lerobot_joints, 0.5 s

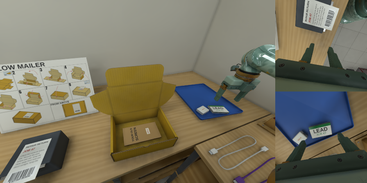R joints 129 97 -100 96 137 -132 70, 380 -586 95, 0 1 -100, -38 -92 0, 92. L joints 117 75 -75 127 164 -140 20, 385 329 170, 0 -1 -100, -100 0 0, 40. Torso joints 215. Base. Head -20 37. Camera 204 -30 411, 75 -27 -60, -34 -94 0
{"right_j1.pos": 128.5, "right_j2.pos": 96.8, "right_j3.pos": -100.4, "right_j4.pos": 96.1, "right_j5.pos": 137.0, "right_j6.pos": -131.6, "right_j7.pos": 69.9, "right_grip.pos": 84, "left_j1.pos": 116.9, "left_j2.pos": 75.1, "left_j3.pos": -75.3, "left_j4.pos": 126.5, "left_j5.pos": 164.4, "left_j6.pos": -140.4, "left_j7.pos": 19.6, "left_grip.pos": 36, "t1.pos": 214.5, "forward.pos": 0.0, "left.pos": 0.0, "turn_left.pos": 0.0, "pan.pos": -20.0, "tilt.pos": 37.2}

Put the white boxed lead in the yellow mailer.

{"right_j1.pos": 127.1, "right_j2.pos": 97.5, "right_j3.pos": -103.1, "right_j4.pos": 96.5, "right_j5.pos": 132.1, "right_j6.pos": -124.7, "right_j7.pos": 64.8, "right_grip.pos": 89, "left_j1.pos": 117.0, "left_j2.pos": 75.1, "left_j3.pos": -75.4, "left_j4.pos": 126.5, "left_j5.pos": 164.4, "left_j6.pos": -140.4, "left_j7.pos": 19.7, "left_grip.pos": 36, "t1.pos": 214.5, "forward.pos": 0.0, "left.pos": 0.0, "turn_left.pos": 0.0, "pan.pos": -19.8, "tilt.pos": 37.2}
